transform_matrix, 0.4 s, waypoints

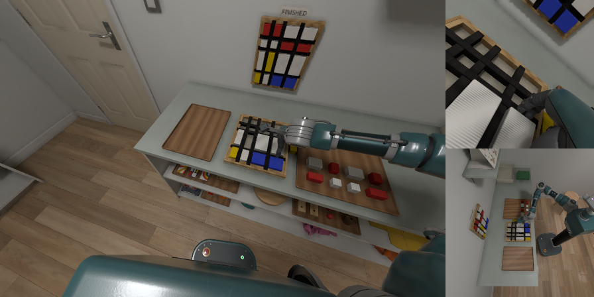R 533 -187 44, 0 -1 -100, 98 -19 0, 89, tips 15 -6 124, 24 99 125, 6 98 125, -10 42 56, -22 42 51. Base. Camera 125 5 556, 58 7 -81, 12 -99 0
matrix: 0.192 0.981 0.001 0.533 0.981 -0.192 -0.013 -0.187 -0.013 0.004 -1.000 0.044; gripper: 0.089; thumb: 0.015 -0.006 0.124; index: 0.024 0.099 0.125; middle: 0.006 0.098 0.125; ring: -0.010 0.042 0.056; little: -0.022 0.042 0.051
base: 0.000 0.000 0.000

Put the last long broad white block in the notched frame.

matrix: 0.192 0.981 0.000 0.534 0.981 -0.192 -0.013 -0.187 -0.013 0.002 -1.000 0.054; gripper: 0.093; thumb: 0.015 -0.007 0.124; index: 0.024 0.101 0.125; middle: 0.006 0.102 0.125; ring: -0.010 0.040 0.059; little: -0.022 0.042 0.054
